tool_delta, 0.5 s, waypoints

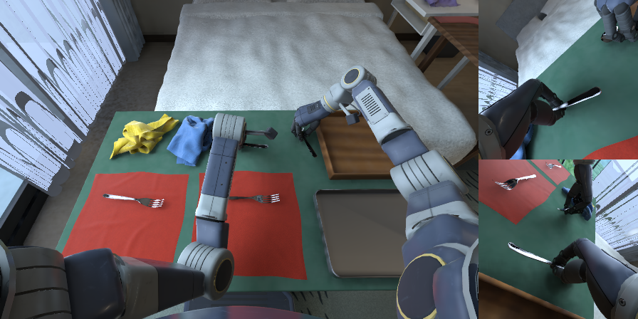R 222 578 485, 6 100 0, -100 6 2, 0, tips 15 45 124, 24 51 126, 7 53 125, -10 43 56, -22 42 51. L 1 578 446, 0 100 0, -8 0 -100, 0, tips 14 -41 124, 23 -48 125, 7 -51 124, -10 -43 58, -21 -41 52. Base. Head 0 57. Camera 1402, 0 83 56, 100 0 0

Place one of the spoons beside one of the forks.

R499500507500500500500t501504499i499497499m499498499r500500501l500499500 L499500507t501495498i499502499m499502499r500501499l500501499 B500500500
